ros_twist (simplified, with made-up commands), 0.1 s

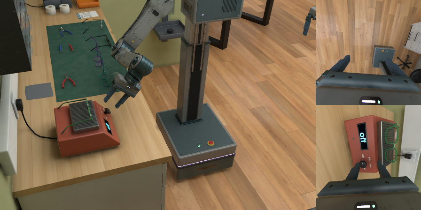R 524 -666 128, 3 -67 -74, -2 -74 67, 52. L 450 377 284, 0 0 -100, 0 -100 0, 110. Camera 1662 -838 1004, -75 25 -62, 31 95 1

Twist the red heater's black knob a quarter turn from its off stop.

right_twist: {linear: {x: -0.037, y: 0.013, z: -0.083}, angular: {x: -0.23, y: 0.06, z: -0.05}}
right_gripper: {position: 0.052}
left_twist: {linear: {x: 0.002, y: 0.004, z: -0.003}, angular: {x: 0.00, y: 0.00, z: 0.00}}
left_gripper: {position: 0.110}
